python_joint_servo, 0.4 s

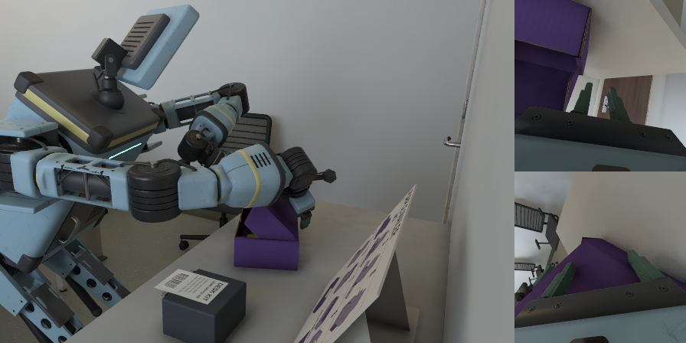R joints 123 16 -87 61 -56 66 0, 632 26 103, -7 69 -72, 60 -55 -58, 96. L joints 141 31 -111 138 40 -101 120, 501 144 117, 84 17 -52, -20 98 -1, 29. Torso joints 309. Base. Camera 733 -1002 510, -18 94 -29, 98 20 4
right.servo_j([2.150, 0.274, -1.522, 1.065, -0.975, 1.147, -0.005])
right.gripper.move(0.096)
left.servo_j([2.464, 0.536, -1.935, 2.413, 0.702, -1.756, 2.101])
left.gripper.move(0.029)
torso.move(0.309)
base.move(0.000, 0.000, 0.000)

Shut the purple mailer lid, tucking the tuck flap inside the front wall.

right.servo_j([2.149, 0.274, -1.523, 1.065, -0.976, 1.147, -0.007])
left.servo_j([2.468, 0.833, -1.790, 2.409, 0.901, -1.350, 2.008])
left.gripper.move(0.031)
